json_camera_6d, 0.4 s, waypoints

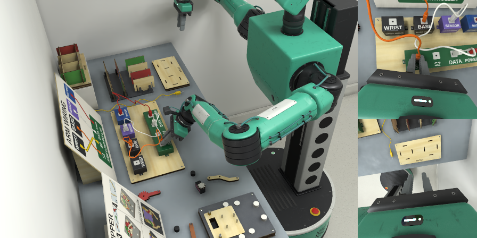R 9 -424 1792, -7 77 63, -31 -62 72, 25. L -57 83 1536, -59 62 52, -5 -67 74, 11. Base. Camera 1143, -6 -74 -67
{"right": {"position": [0.009, -0.424, 1.792], "rotation": [-0.947, 0.148, -0.286, -0.314, -0.622, 0.717], "gripper": 0.025}, "left": {"position": [-0.057, 0.083, 1.536], "rotation": [-0.805, -0.413, -0.425, -0.047, -0.670, 0.740], "gripper": 0.011}, "base": [0.000, 0.000, 0.000]}

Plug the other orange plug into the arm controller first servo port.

{"right": {"position": [0.010, -0.425, 1.793], "rotation": [-0.943, 0.146, -0.301, -0.324, -0.619, 0.715], "gripper": 0.025}, "left": {"position": [-0.057, 0.083, 1.536], "rotation": [-0.806, -0.413, -0.425, -0.048, -0.670, 0.741], "gripper": 0.025}, "base": [0.001, 0.000, 0.000]}
